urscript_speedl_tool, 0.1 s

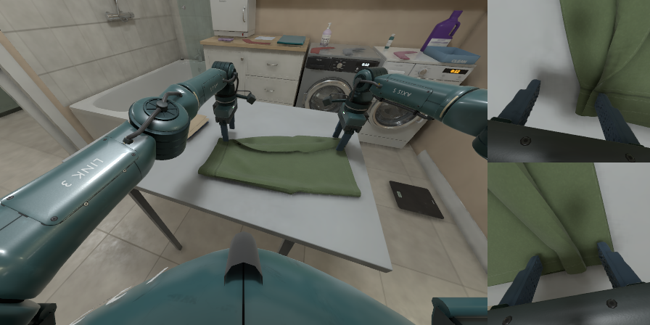R 347 365 480, -1 100 -1, 24 2 97, 72. L -57 362 532, 1 100 2, -24 3 -97, 72. Base. Head 0 45. Camera 1196, 0 71 71, 100 0 0

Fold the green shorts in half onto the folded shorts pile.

speedl(in_tool([0.000, 0.005, 0.000, 0.00, 0.00, 0.00]), a=5) # right
rq_move(88) # right
speedl(in_tool([0.010, -0.005, -0.005, 0.05, -0.01, -0.04]), a=5) # left
rq_move(89) # left
set_base([0.000, 0.000, 0.00])
set_head([0.00, 0.00])
